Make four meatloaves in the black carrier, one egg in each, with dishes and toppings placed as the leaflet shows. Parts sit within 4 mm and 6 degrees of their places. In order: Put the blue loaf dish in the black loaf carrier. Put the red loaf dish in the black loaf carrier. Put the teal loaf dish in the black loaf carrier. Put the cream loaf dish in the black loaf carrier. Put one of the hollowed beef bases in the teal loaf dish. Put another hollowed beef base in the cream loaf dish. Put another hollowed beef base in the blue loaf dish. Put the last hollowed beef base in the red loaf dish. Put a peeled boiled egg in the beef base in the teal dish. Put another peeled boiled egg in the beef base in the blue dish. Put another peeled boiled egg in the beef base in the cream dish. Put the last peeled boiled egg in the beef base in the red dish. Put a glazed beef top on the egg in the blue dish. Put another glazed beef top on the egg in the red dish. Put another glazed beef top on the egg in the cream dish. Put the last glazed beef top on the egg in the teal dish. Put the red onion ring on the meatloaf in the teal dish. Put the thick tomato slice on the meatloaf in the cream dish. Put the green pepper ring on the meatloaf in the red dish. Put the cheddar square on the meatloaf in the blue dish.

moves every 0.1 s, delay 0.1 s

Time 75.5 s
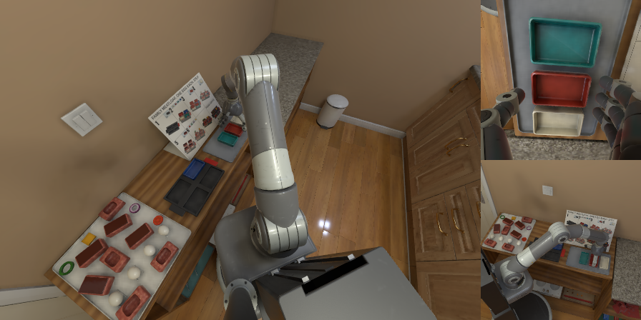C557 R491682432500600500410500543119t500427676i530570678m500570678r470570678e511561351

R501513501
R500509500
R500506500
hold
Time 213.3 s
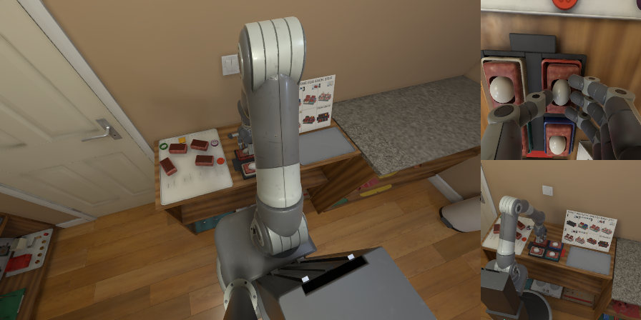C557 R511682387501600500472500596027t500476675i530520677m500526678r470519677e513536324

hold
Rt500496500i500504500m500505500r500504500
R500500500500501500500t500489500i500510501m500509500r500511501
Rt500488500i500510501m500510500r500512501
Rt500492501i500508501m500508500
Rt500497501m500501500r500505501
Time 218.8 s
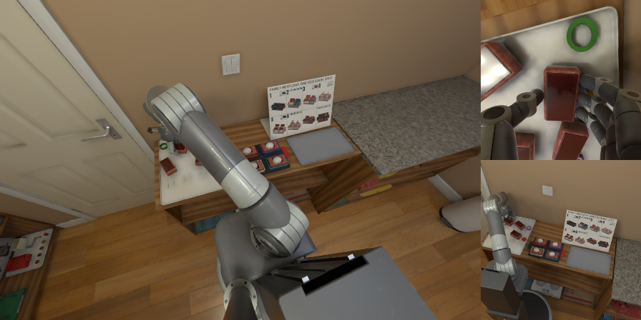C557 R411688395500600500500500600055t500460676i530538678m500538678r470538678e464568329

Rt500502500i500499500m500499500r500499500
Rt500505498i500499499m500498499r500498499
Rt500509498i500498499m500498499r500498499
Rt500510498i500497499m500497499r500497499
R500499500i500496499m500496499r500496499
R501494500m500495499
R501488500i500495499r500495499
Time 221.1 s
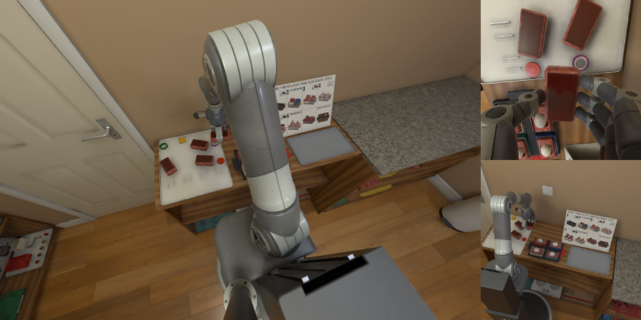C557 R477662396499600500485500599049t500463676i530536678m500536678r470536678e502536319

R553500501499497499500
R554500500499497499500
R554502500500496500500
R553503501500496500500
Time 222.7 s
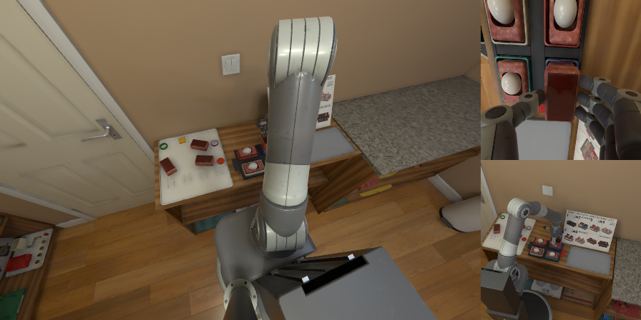C557 R543673396500600500472500596049t500463676i530536678m500536678r470536678e526536326

R500503500500499500500
R500507499e496503505
R500510499e496504507
R500511500e499505507
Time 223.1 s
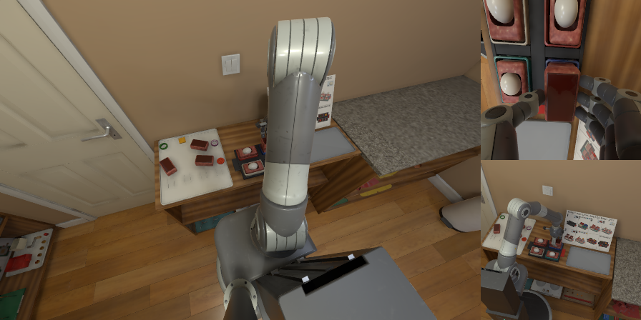C557 R543675396500600500471500596049t500463676i530536678m500536678r470536678e525537327

R500509500e501504505
R500505500
hold
hold
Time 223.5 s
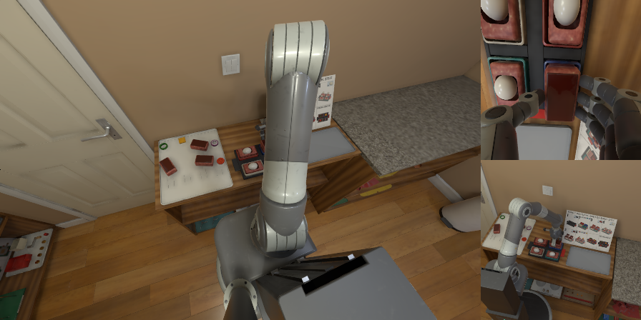C557 R543679396500600500471500596049t500463676i530536678m500536678r470536678e525539330

hold
R500500500t500504499i500498500m500498500r500498500
R500500500500501500500t500501500i500499500m500499500r500499500
Rt500498500i500502500m500502500r500502500
Rt500497500i500503500m500503500r500503500
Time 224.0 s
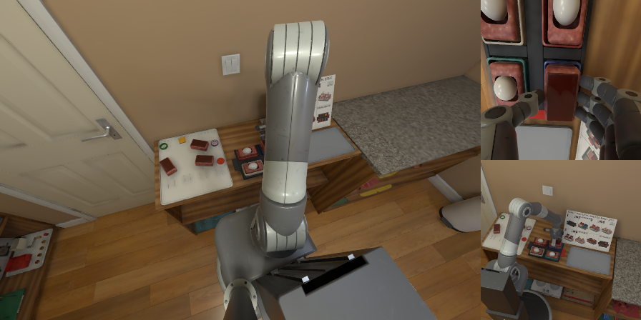C557 R543679396500600500472500596051t500462676i530536678m500536678r470536678e525539330

Rt500496500i500504500m500504500r500504500
R500499500t500493500i500506500m500506500r500506500
R500493500i500504500m500504500
R498487500t500496500m500503500r500503500
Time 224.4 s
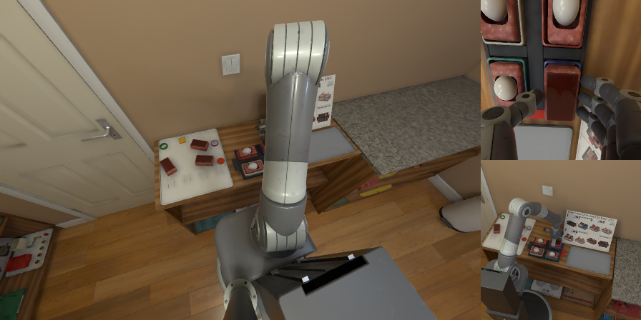C557 R543678396500600500472500596060t500457676i530541678m500541678r470541678e525539330

R490483500
R479482501500502500500
R466485502500505500500
R457488502500506500500
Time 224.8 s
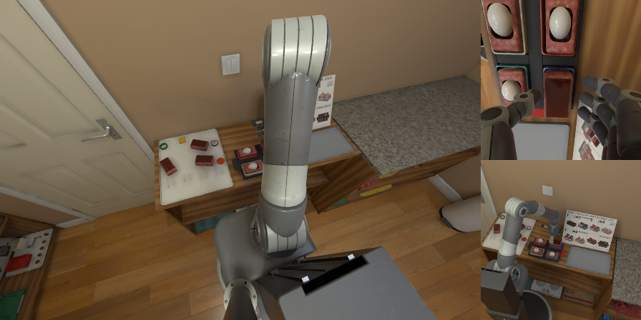C557 R536671397500600500474500597064t500455676i530542678m500542678r470543678e523536325

R452491502500507500500
R449493502500507500500
R447496502499507500500
R447498502499507500500
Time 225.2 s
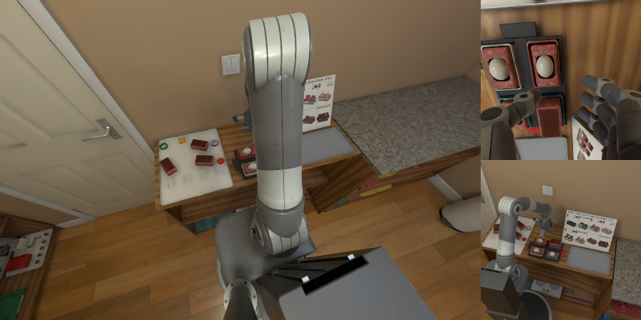C557 R514667398500600500485500599064t500455676i530542678m500543678r470543678e514534322

R448499503500507500500
R448500502500507500500
R448501502500507501500
R448502503501507501500
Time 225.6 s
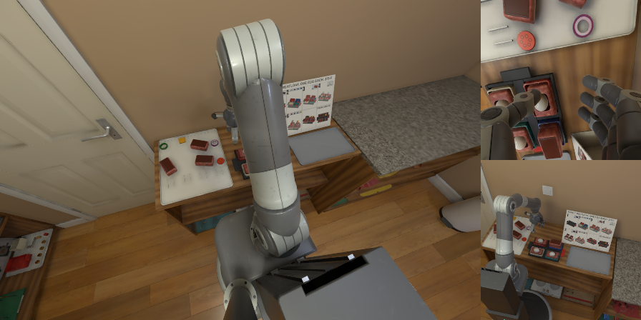C557 R490667399501600499496501600064t500455676i530542678m500543678r470543678e504537322

R448504502501507500500
R448505502500507500500
R448507502500507501500
R449509503500507501500
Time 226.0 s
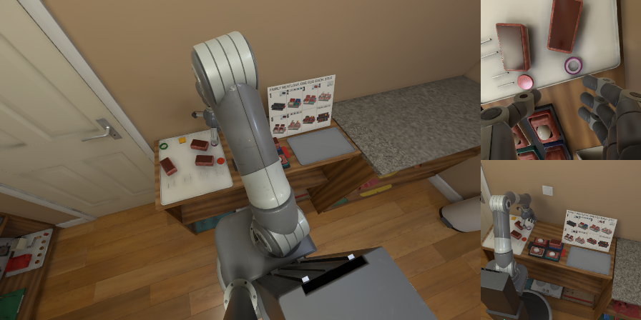C557 R467669400501600500508500600064t500455676i530542678m500543678r470543678e494541324

R453511502500506501500
R458513502501505500500
R467515501501505500500
R475516501500504501500
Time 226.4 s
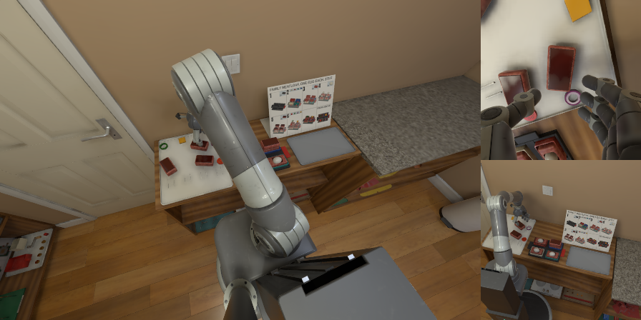C557 R447674401501600500517500599064t500455676i530542678m500543678r470543678e482549326

R486515501
R494512501
R498506500501500501500
hold
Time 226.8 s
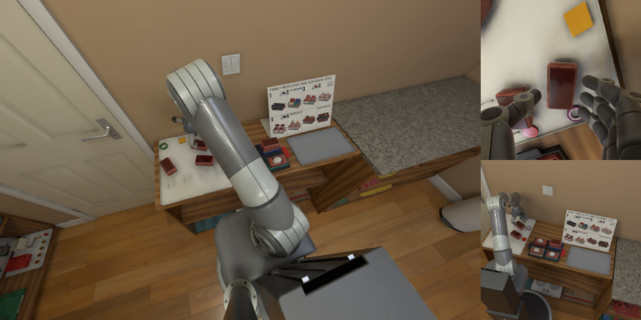C557 R441680402500600499520500598064t500455676i530542678m500543678r470543678e477555329

hold
hold
hold
R500505500
R500510500
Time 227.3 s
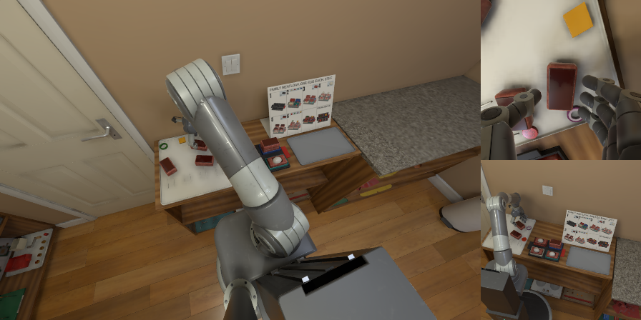C557 R441680402500600500520500598064t500455676i530542678m500543678r470543678e477555329

R500514500
R500515500
R500511500
R500507500
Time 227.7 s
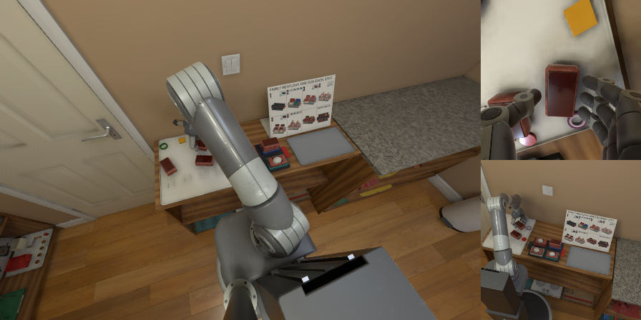C557 R441686402500600500520500598064t500455676i530542678m500543678r470543678e476557331

hold
R500501500
hold
hold
Rt500505500i500495500m500495500r500495500
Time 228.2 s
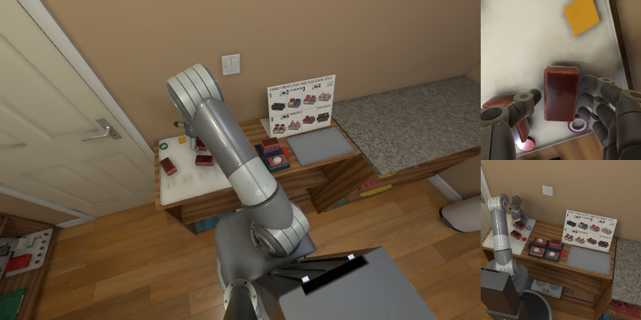C557 R441688402500600500520500598064t500455676i530542678m500543678r470543678e476558331

hold
Rt500505500m500495500r500495500
Rt500505500i500495500m500495500r500495500
Rt500505500i500495500m500495500r500495500
Rt500505500i500495500m500495500r500495500
Rt500502500i500499500m500499500r500499500
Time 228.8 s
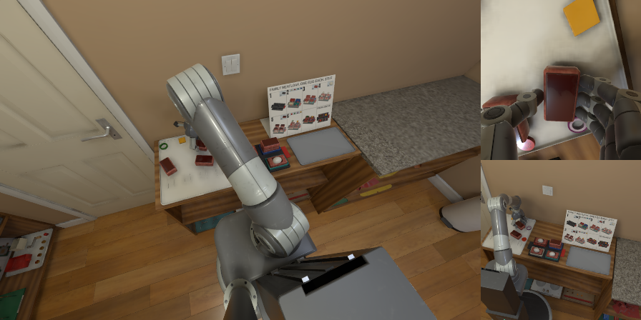C557 R441688402500600500520500598052t500461676i530536678m500536678r470536678e476558331

Rt500505499m500499500r500499500
Rt500508498i500498499m500497499r500498499
Rt500509498i500497499r500497499
R500497500t500509498i500495499m500495499r500495499
R500491500
R502484500
R505478499
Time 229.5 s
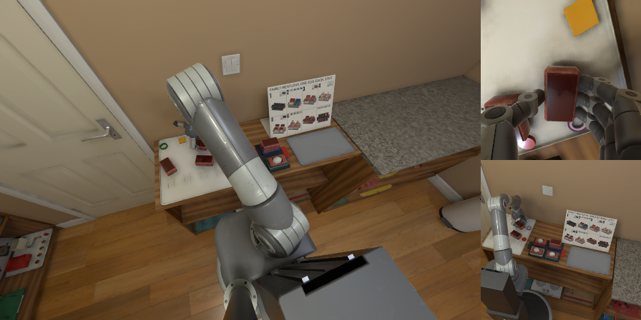C557 R441686402500600500520500598049t500463676i530535678m500535678r470535678e476557330

R512473498500498500500
R522470496500495500500
R533472493499493500500
R542476491499492499500
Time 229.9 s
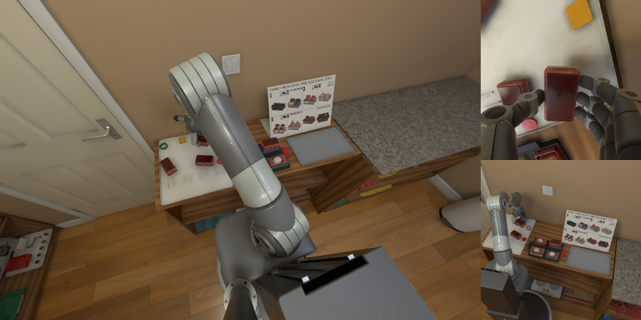C557 R447675401500600501516499599049t500463676i530535678m500535678r470535678e482550326

R547481491500491499500
R550486490500490500500
R552490490499490500500
R552493490499490499500
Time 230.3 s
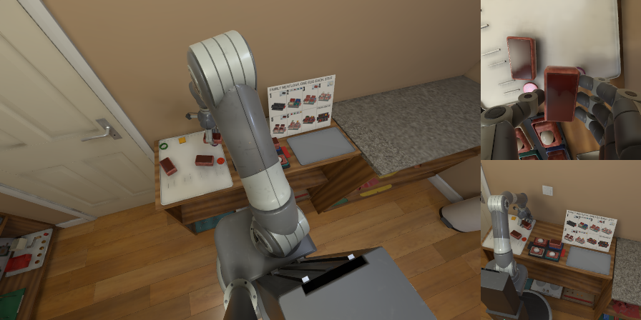C557 R467666396499600501502499600049t500463676i530535678m500535678r470535678e495539321

R551497489499490499500
R551500489499490499500
R550503490500490499500
R545507491500491500500
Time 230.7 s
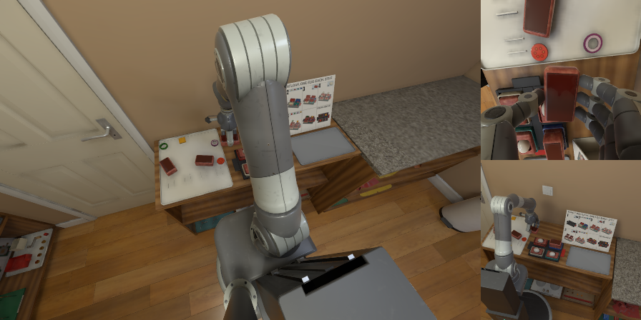C557 R490665391500600500486500599049t500463676i530535678m500535678r470535678e506533317

R537509493499493500500
R530511494499494499500
R521512496500496499500
R511512497500498500500
